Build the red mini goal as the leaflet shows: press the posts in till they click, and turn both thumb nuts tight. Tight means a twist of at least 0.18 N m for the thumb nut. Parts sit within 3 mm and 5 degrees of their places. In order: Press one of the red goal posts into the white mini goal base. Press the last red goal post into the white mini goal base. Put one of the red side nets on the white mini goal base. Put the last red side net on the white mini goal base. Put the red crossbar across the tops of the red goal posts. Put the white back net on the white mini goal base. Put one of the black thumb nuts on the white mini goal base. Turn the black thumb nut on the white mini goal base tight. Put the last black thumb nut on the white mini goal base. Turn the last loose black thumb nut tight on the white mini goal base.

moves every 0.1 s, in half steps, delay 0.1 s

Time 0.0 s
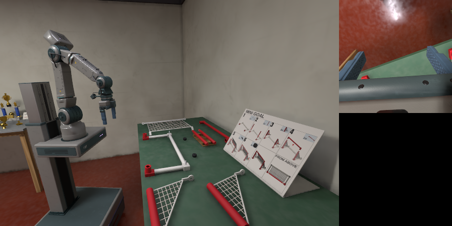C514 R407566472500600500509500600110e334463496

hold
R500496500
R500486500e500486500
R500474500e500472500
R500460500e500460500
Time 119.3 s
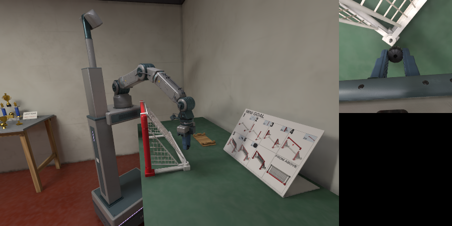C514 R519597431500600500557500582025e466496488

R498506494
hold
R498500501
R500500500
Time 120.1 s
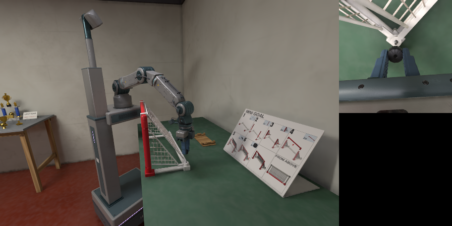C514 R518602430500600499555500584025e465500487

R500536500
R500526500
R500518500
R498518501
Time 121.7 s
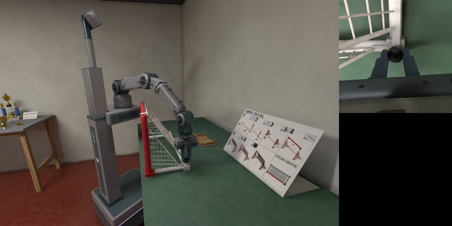C514 R518613430500600499598500519024e470509489

R498504501502616499500
R498504501500616500500
R498504501500616500500
R500504500500616500500
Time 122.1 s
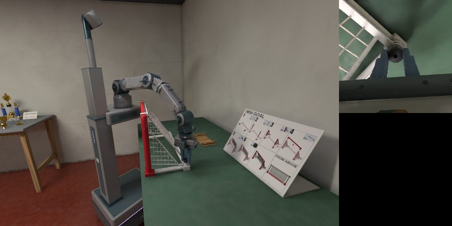C514 R518613430500600499581500441024e473511492

R500504500500616500500
R500504500499614498500
R500502500500614500500
R500502500500616500500
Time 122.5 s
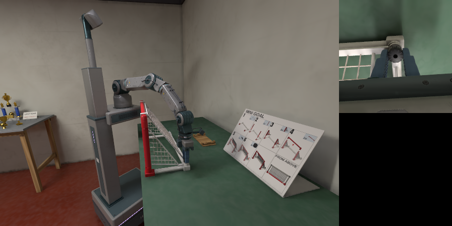C514 R518613430500600499513499401024e476512495

R500502500499616498500
R499502498499608498500
R499502498500570500500
R499502498500528500500
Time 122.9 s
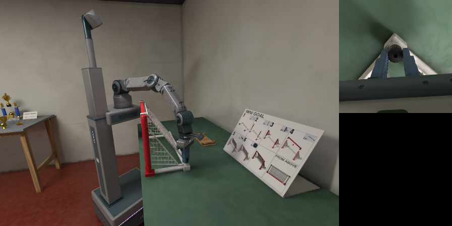C514 R518613430500600499446499416024e478513497

hold
hold
R499502498500500500515
R499502498500500500512
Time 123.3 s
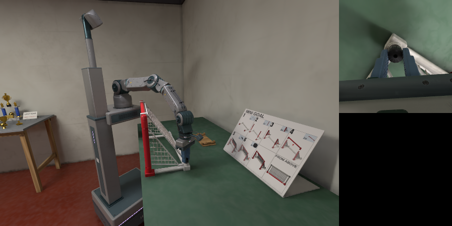C514 R518613430500600499436499423030e478514498

hold
hold
R501500502500476500500
R501500502500432500500
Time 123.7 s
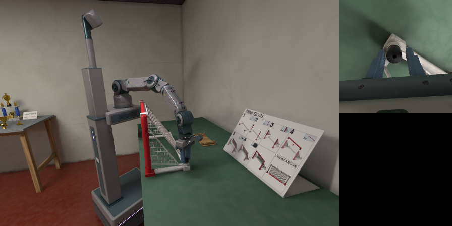C514 R518614430500600499437499422036e478514498

R500498500500398500500
R499498498500386500500
R500500500500386500500e482488481
R501500502500384500500
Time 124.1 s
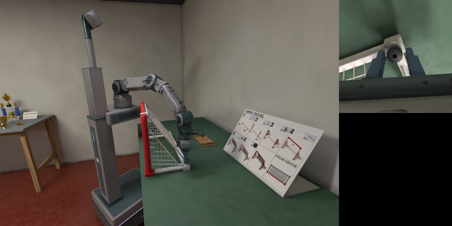C514 R518614430500600499503499400036e476513496

R500498500500384500500
R500498500500384500500
R500500500500386500500
R498500501500386500500
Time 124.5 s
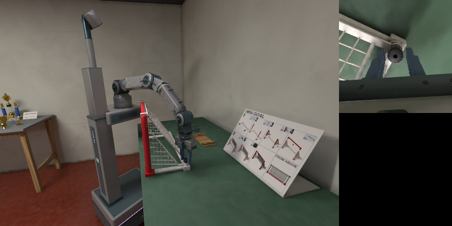C514 R518614430500600499575499434036e473511492

R498500501500386500500
R501498502500384500500
R500500500498384501500
R500498500498384501500
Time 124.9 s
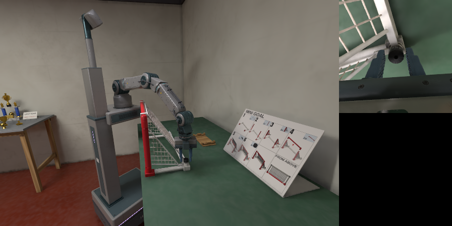C514 R518614430500600499599500510036e470509489

R500500500501386502500
R500498500501386502500
R500500500500384500500
R498500501500384500500
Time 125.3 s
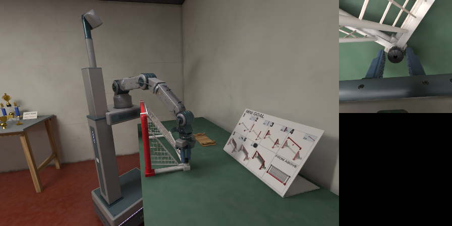C514 R518613430500600499560501580036e467510487

R498500501500384500500
R500500500500386500500
R501498502500386500500
R500498500500386500500
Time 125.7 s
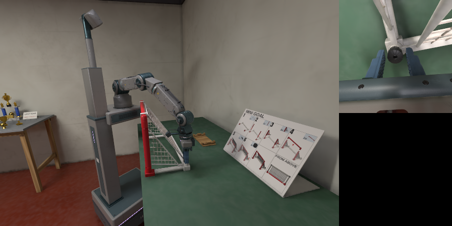C514 R518614430500600499483501598036e464509484

R500500500498384501500
R500500500498384501500
R501500502500384500500
R500500500500386500500
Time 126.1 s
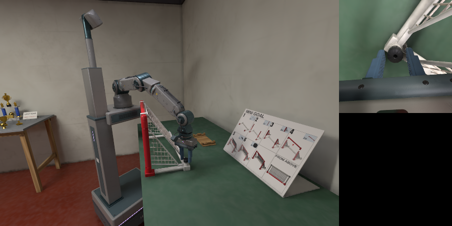C514 R518613430500600499416500554036e461510481

R500500500500386500500
R501498502500384500500
R500498500500408500500
R500500500500452500500
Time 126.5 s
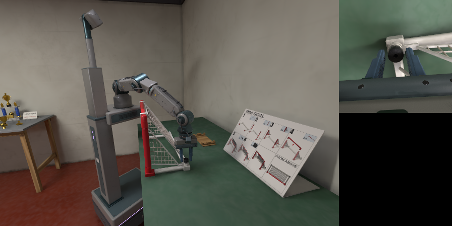C514 R518613430500600499403500476036e458511479

hold
hold
R498500501500502500463
hold
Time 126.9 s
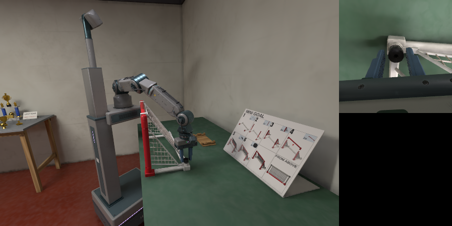C514 R518613430500600499406500465036e458512478

hold
R500498500
R500498500500524500500e502502499
R500500500500568500500
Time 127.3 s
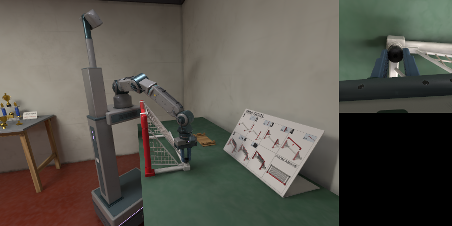C514 R518613430500600499406500466025e458512478

R500500500500602500500
R500500500500614500500
R500500500500616500500
R498500501500616500500
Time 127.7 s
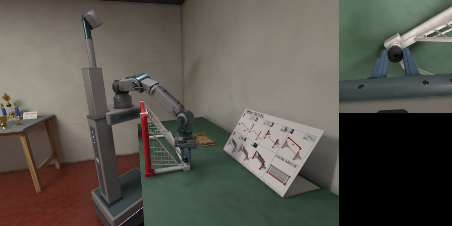C514 R518613430500600499406500535025e460511480

R498500501500614500500
R497500500499614498500
R497500500499616498500
R497500500500616500500e509498508
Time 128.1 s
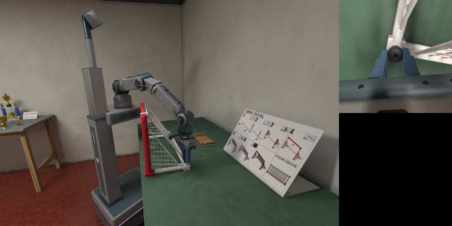C514 R518613430500600499462501592025e463510483

R498500501500616500500
R497500502500616500500
R497500502500616500500
R497500502500614500500
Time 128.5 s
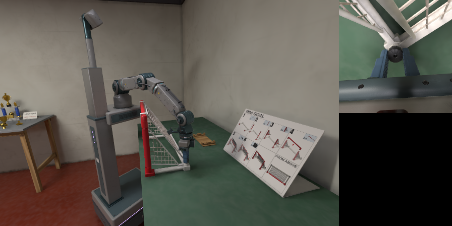C514 R518613430500600499542501591025e466509485

R497500502500614500500
R497500502500616500500
R497500502500616500500
R497500502500616500500
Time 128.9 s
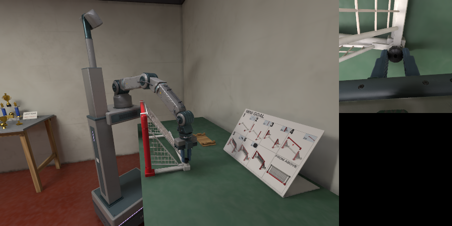C514 R518613430500600499595500531025e469509488

R497500502502616499500
R497500502502616499500
R498500501500614500500
R498500501500614500500
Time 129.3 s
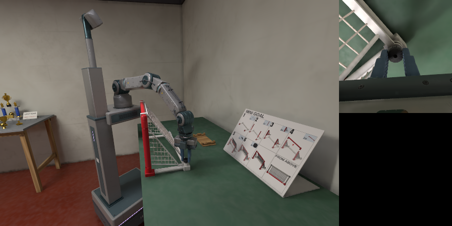C514 R518613430500600499587500451025e472510491

R498500501500616500500
R498500501500616500500
R498500501499616498500
R500500500499616498500
